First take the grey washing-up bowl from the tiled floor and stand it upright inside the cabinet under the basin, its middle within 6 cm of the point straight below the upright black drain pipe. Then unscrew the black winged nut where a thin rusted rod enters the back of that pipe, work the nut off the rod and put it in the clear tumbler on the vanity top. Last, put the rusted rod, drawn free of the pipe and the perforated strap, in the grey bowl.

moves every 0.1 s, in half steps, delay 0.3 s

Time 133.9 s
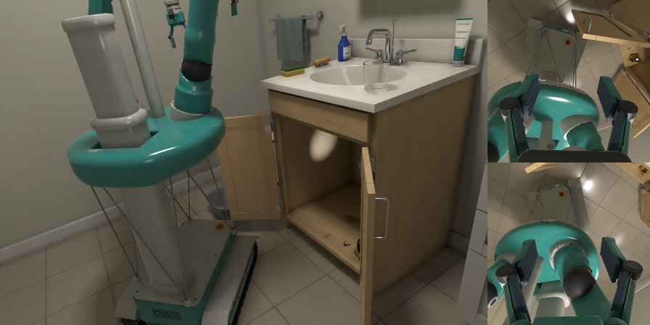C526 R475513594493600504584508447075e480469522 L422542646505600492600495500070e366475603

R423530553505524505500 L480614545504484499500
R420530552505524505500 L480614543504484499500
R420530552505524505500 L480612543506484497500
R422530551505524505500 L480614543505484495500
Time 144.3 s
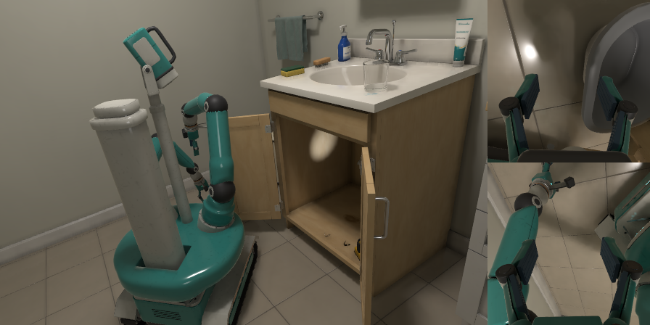C526 R411663635487596525531528409075e458591562 L408765677522597511587476543070e367649642

L542534488
L529540494
L520542500500500500500
L513540504
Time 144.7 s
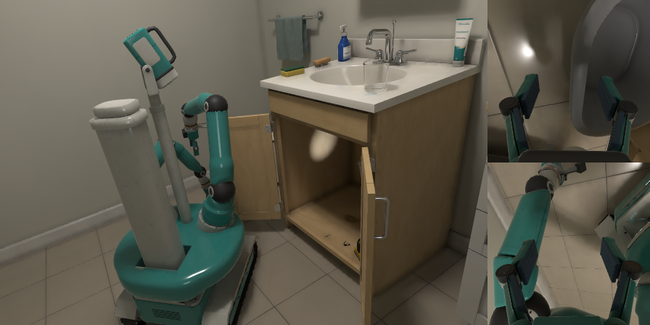C526 R411663635487596525531528409075e458591562 L419773673521597511587476544070e375655642

L507532505
L505520503
L503510504
L502504502
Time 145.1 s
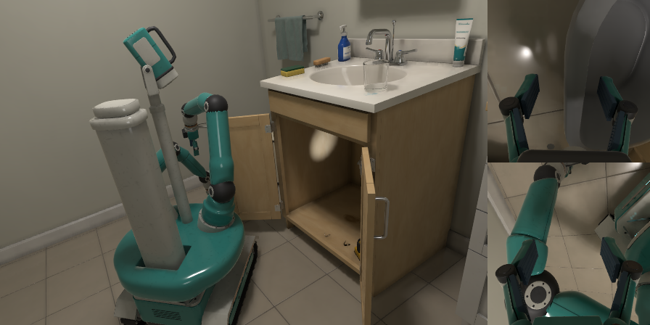C526 R411663635487596525531528409075e458591562 L422781674521597510587476544070e379664642

hold
hold
L500496500500500500460
L500498500500500500460
